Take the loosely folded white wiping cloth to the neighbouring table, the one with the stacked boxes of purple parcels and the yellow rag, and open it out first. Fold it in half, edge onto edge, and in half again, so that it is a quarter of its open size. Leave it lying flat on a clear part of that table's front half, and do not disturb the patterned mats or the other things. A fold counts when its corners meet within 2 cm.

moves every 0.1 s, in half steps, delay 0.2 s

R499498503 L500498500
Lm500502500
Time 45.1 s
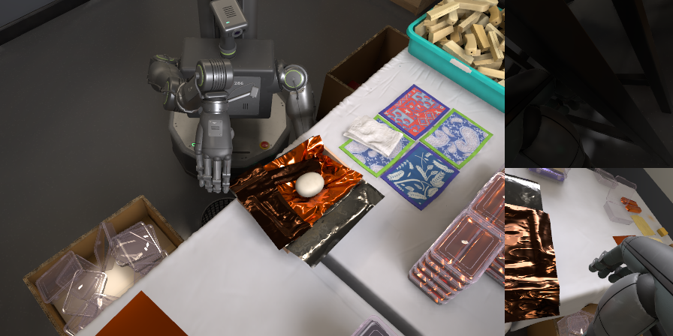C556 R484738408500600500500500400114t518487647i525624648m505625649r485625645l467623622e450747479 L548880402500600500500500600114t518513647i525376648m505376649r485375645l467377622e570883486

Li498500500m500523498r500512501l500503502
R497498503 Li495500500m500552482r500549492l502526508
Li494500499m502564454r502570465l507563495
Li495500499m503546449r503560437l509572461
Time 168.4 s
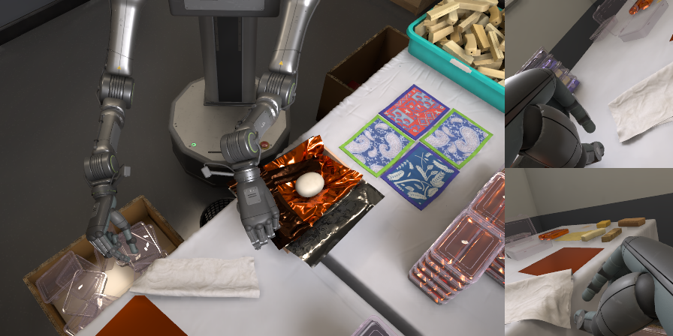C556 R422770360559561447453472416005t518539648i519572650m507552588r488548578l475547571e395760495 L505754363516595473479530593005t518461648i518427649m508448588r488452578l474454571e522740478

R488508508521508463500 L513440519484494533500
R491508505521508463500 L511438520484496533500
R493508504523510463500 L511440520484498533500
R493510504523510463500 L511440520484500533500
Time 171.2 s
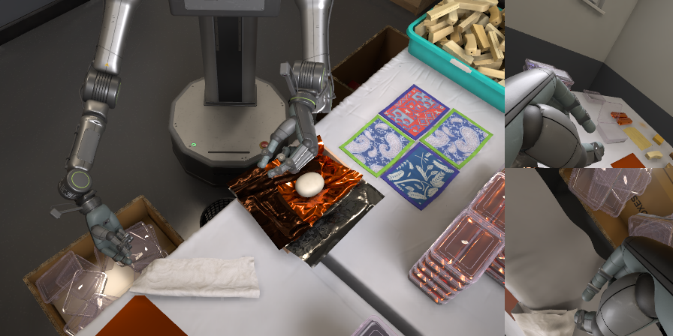C556 R418782362578491438491596475005t518539648i519572650m507552588r488548578l475547571e387750488 L511699382429541443443514581005t518461648i518427649m508448588r488452578l474454571e554751483

R503504503515508476500 L508480516504502511500
L505488509503502508500
hold
hold
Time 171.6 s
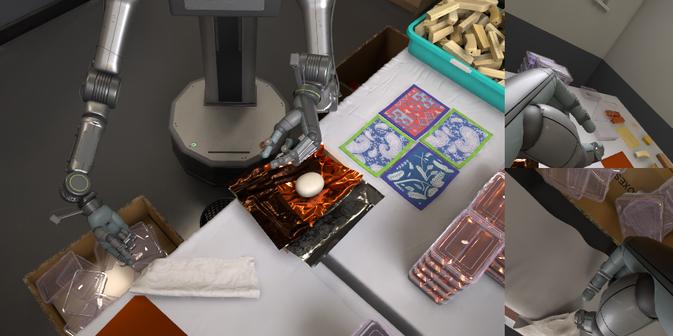C556 R418783362572485432508599487005t518539648i519572650m507552588r488548578l475547571e388750487 L512695385425535444443506582005t518461648i518427649m508448588r488452578l474454571e558750482

hold
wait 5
R504498501
R508500499499500498500
R512500498499500496500
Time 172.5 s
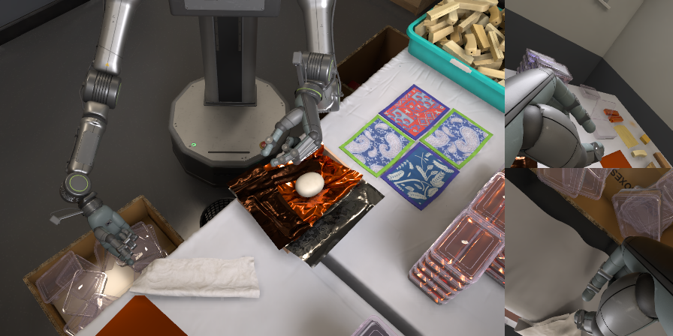C556 R418783362571484431510599488005t518539648i519572650m507552588r488548578l475547571e388750487 L513694386424534445443505582005t518461648i518427649m508448588r488452578l474454571e559749482

R514502497499502496500 L503498501
R515502495497502497500
R515500495497502497500
R515500495496502495500
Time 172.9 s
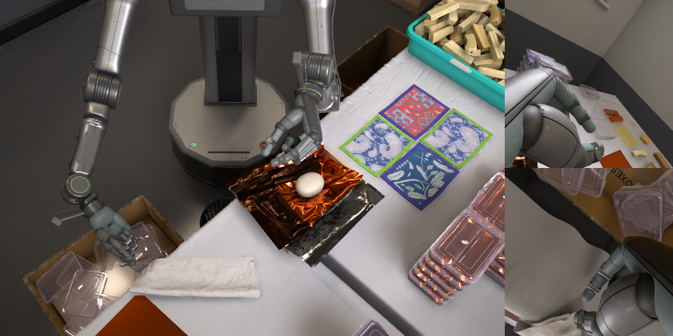C556 R419784361571483431512599487005t518539648i519572650m507552588r488548578l475547571e389749486 L513694386424534445443505582005t518461648i518427649m508448588r488452578l474454571e559749482

R514502497
R515502499497502497500
R515502499499502496500
R515502499499502496500
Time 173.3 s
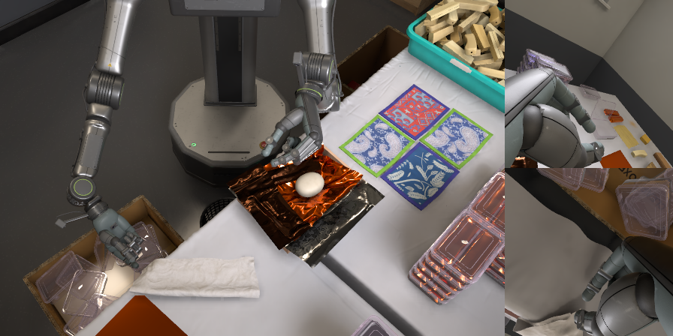C556 R422784359569480431514598485005t518539648i519572650m507552588r488548578l475547571e391749485 L513694386424534445443505582005t518461648i518427649m508448588r488452578l474454571e559749482

R516502499499502496500
R516502499497502497500
R516500499497502497500
R516498497496502495500
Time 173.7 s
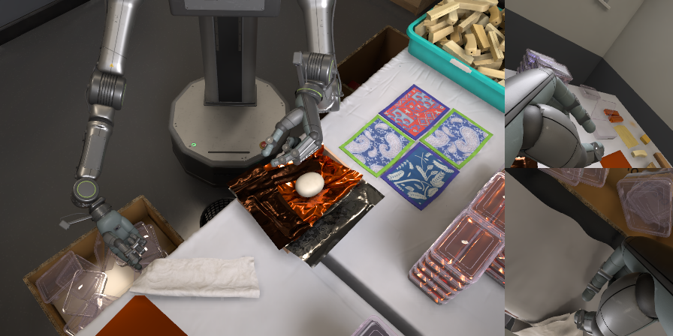C556 R424785359568478430516597484005t518539648i519572650m507552588r488548578l475547571e393748484 L513694386424534445443505582005t518461648i518427649m508448588r488452578l474454571e559749482

R513496496496502495500
R513496496497502497500
R513492494497502497500
R513492494497502497500
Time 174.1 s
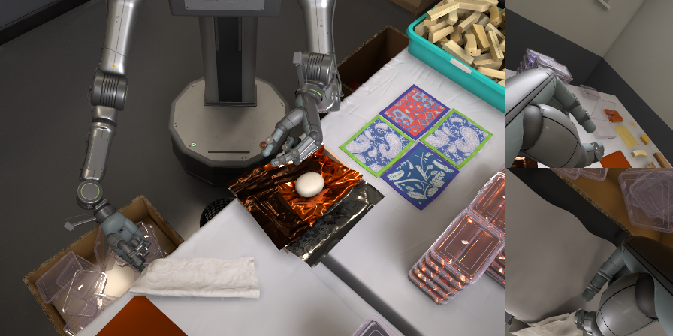C556 R426786358567474430518597482005t518539648i519572650m507552588r488548578l475547571e395747483 L513694386424534445443505582005t518461648i518427649m508448588r488452578l474454571e559749482

R511490494495502497500
R511490496
R508486497495500497500
R508482499495498497500
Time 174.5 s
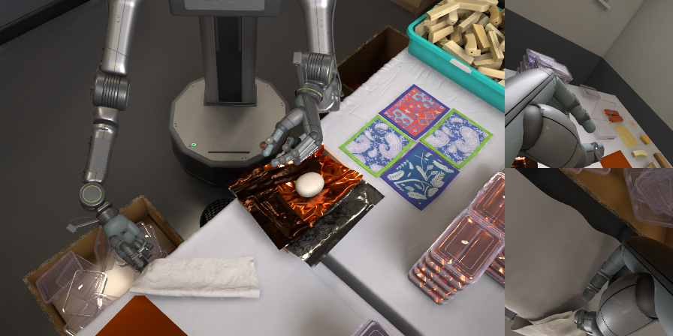C556 R428785356566472430520596480005t518539648i519572650m507552588r488548578l475547571e397746481 L513694386424534445443505582005t518461648i518427649m508448588r488452578l474454571e559749482

R502496506500500500500
hold
R500500506
Ri499502500 L501498502
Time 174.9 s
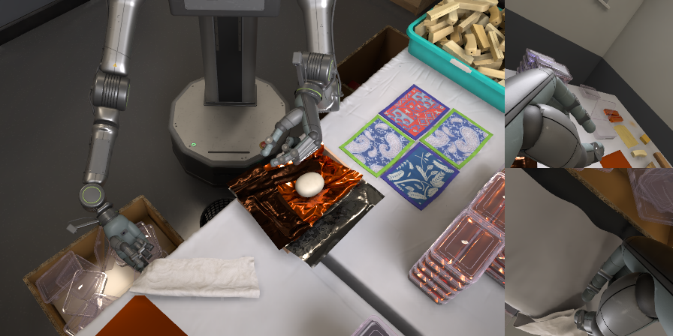C556 R428784356566471431520596479004t518539648i519571649m507552588r488548578l475547571e397745481 L512694386424534445443505582005t518461648i518427649m508448588r488452578l474454571e559749482

R501496504i499503500
L499498503
R502494506
R500490506
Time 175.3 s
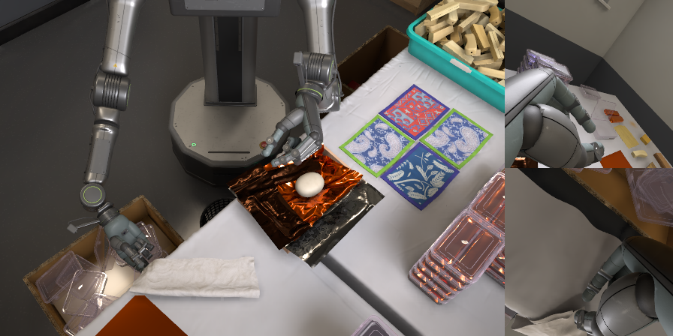C556 R428785356566472430520596479005t518539648i519571649m507552588r488548578l475547571e397746481 L513694385424534445443505582005t518461648i518427649m508448588r488452578l474454571e559749482

R500486506500498500500
R500484506
R500482506i500500501
R500480506
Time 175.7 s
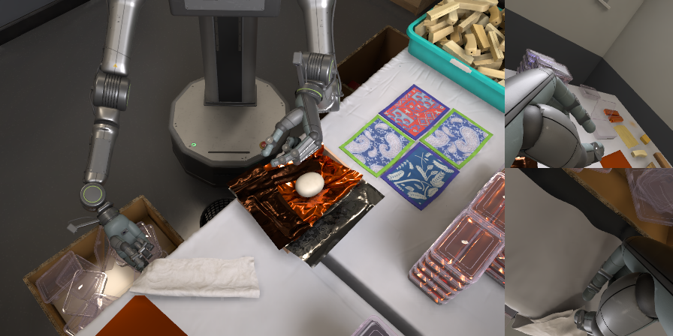C556 R428785356566472430520596480005t518539648i518573649m507552588r488548578l475547571e397746481 L513694386424534445443505582005t518461648i518427649m508448588r488452578l474454571e559749482

R500482506i500499500
hold
R501492504
R501494504497500499500
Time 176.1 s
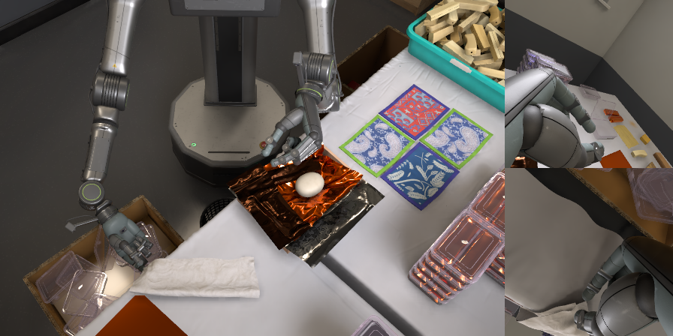C556 R428782356566472431520596480005t518540648i518573650m507552588r488548578l475547571e396747482 L513694386424534445443505582005t518461648i518427649m508448588r488452578l474454571e559749482

hold
hold
R501496504500500500500
Ri500499500
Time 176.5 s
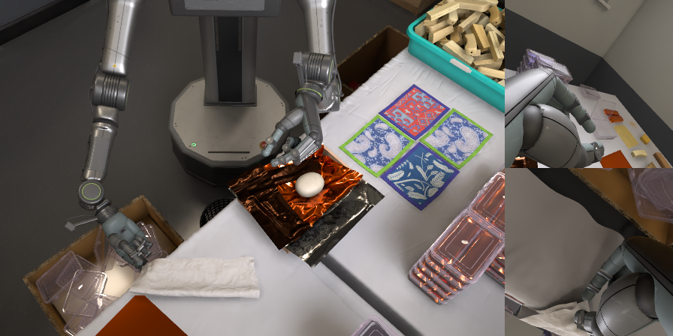C556 R428781356566471431520596479005t518540648i518572649m507552588r488548578l475547571e396747483 L513694386424534445443505582005t518461648i518427649m508448588r488452578l474454571e559749482

Rt500504500i500495500
hold
Rt500504500i501494500
Rt500504500i501494500
Rt500504500i501494500
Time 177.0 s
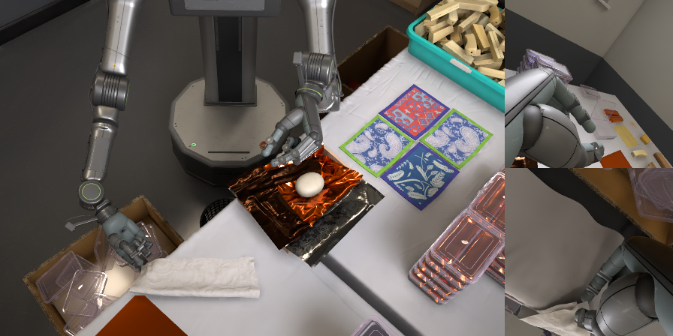C556 R428782356566471431520596479000t518542648i519568650m507552588r488548578l475547571e396747483 L513694386424534445443505582005t518461648i518427649m508448588r488452578l474454571e559749482

Rt500504500i501494499
Rt500504500i501494498
Rt500505500
Rt500506500
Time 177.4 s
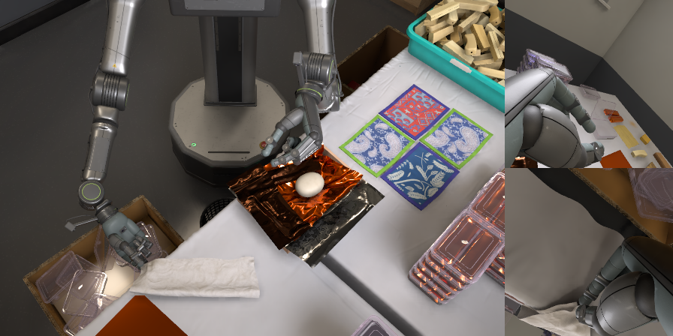C556 R428782356566471431520596479000t518546648i520562650m507552588r488548578l475547571e396747483 L513694386424534445443505582005t518461648i518427649m508448588r488452578l474454571e559749482

Rt500504499i500498500
Rt501509497i501492498m500500499r500500499l500500499
Rt502514495i502486496m500500496r500500496l500500497
Rt502516494i503484494l501500497
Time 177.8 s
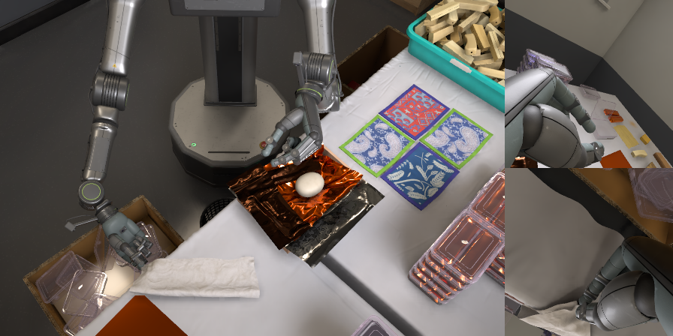C556 R428782356566471431520596479000t517547649i520563650m507552588r488548578l475547571e396747483 L513694386424534445443505582005t518461648i518427649m508448588r488452578l474454571e559749482

Rt502517494m500500496r500500496l501501497
R500494506t502519494i503485494m500500496r500500497l501501497
Rm500500496r500500497
Rm500500496r500500497l500500497
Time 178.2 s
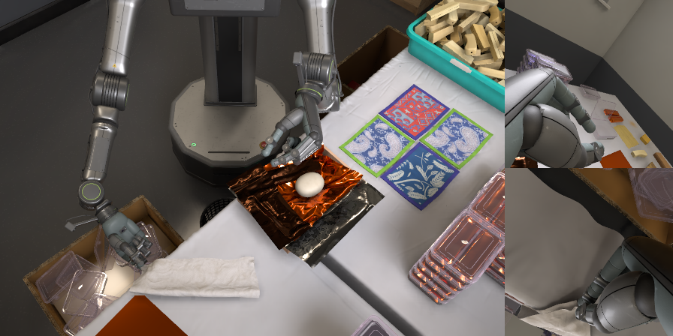C556 R428782356566471431520596479000t518546649i521559649m507552583r489548574l475547567e396747483 L513694386424534445443505582005t518461648i518427649m508448588r488452578l474454571e559749482

Rm500500496r500501497l500500497
Rt502518494i499485494r500501497
Rm500500497r499501497l500501497
Rm500501497
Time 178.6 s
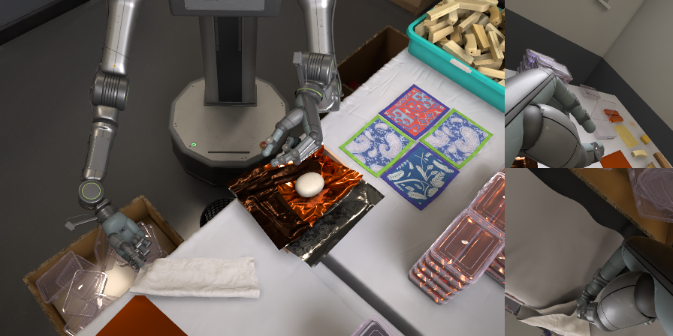C556 R428781357566471431520596479000t517548649i523559649m507552579r489548571l475548564e395748483 L513694386424534445443505582005t518461648i518427649m508448588r488452578l474454571e559749482

Ri503485494r499501498
Rr500502499l500501499
Rr500502499
hold
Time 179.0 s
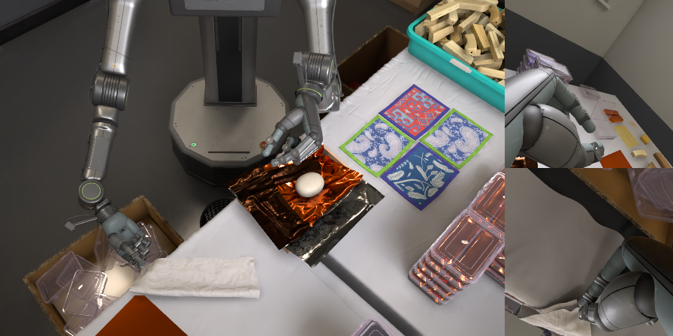C556 R428781357566471431520596479000t514548649i520560649m507553575r488549567l474549561e395748483 L513694386424534445443505582005t518461648i518427649m508448588r488452578l474454571e559749482

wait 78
R496488508503496501500
R493478511503494501500
R489462512505492503500
R491450510503492503500
R494440502504492505500
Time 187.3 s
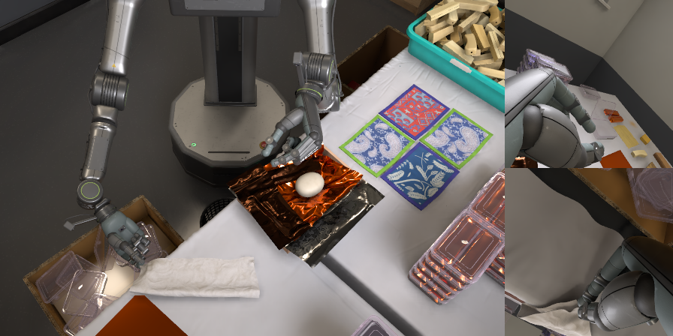C556 R427780357567472432520596480000t515548649i521560649m507553575r488551567l474550561e394748483 L513694386424534445443505582005t518461648i518427649m508448588r488452578l474454571e559749482

R500434494504494507500
R503432484503496509500
R507434477503498509500
R509442470504502511500
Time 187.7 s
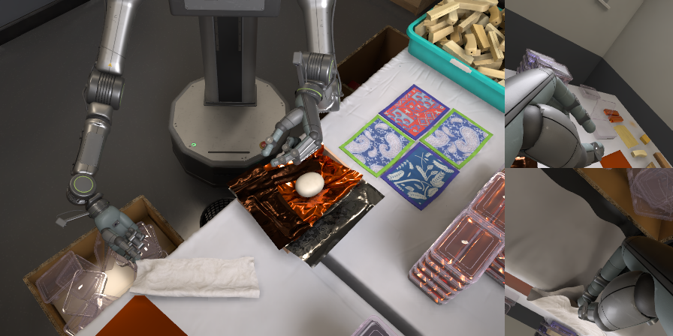C556 R426772357571475434519597484000t515548649i521560649m507553575r488551567l474550561e391747483 L513694386424534445443505582005t518461648i518427649m508448588r488452578l474454571e559749482

R509452465506506511500
R511462465508508510500
R511474469508508510500
R509490482510508509500
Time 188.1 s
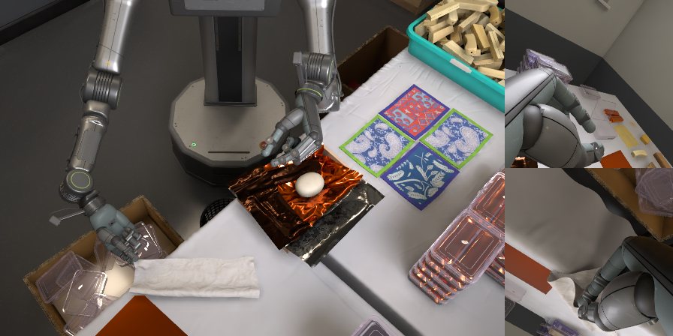C556 R427763352572481433513598486000t515548649i521560649m507553575r488551567l474550561e392742479 L513694386424534445443505582005t518461648i518427649m508448588r488452578l474454571e559749482

R504506494511506509500
R501516510513504506500
R498518520511500507500
R499516528510496505500
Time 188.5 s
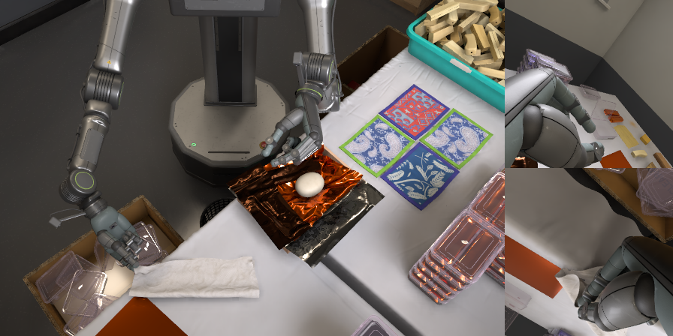C556 R428762348570488429507599490000t515548649i521560649m507553575r488551567l474550561e394737475 L513694386424534445443505582005t518461648i518427649m508448588r488452578l474454571e559749482

R498514530510494505500
R497510522508496504500
hold
R500500506
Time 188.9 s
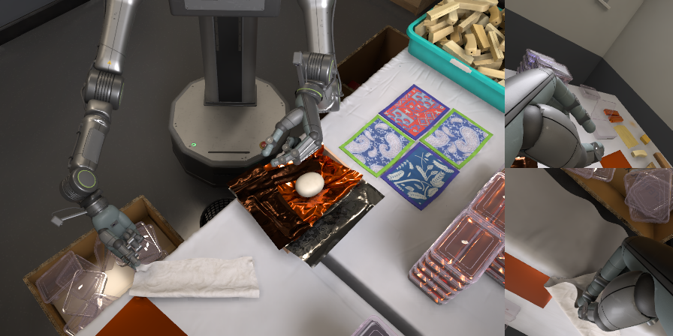C556 R428765351571495429504600497000t515548649i521560649m507553575r488551567l474550561e394739477 L513694386424534445443505582005t518461648i518427649m508448588r488452578l474454571e559749482

hold
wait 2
Rt504511496i500491496m500500503r500499502l501499502
Rt503500498i498503499m500499507r500499505l501499504
Rt503492499i498511500m500497510r500499507l501497507
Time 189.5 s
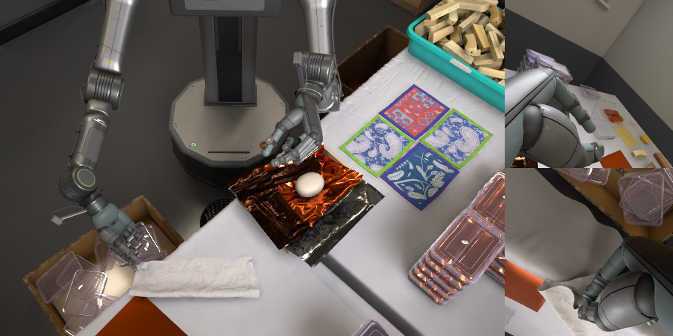C556 R428766353571497430503600499000t515548649i521560649m507553575r488551567l474550561e393740477 L513694386424534445443505582005t518461648i518427649m508448588r488452578l474454571e559749482

Rt504490500i498513500m500497507r500499505l501498508
Rt503490501i498512501m500498505l500499505
Rt501496501i499505501m500500503r500500502l500500502
Ri500501500r500500502l500500502
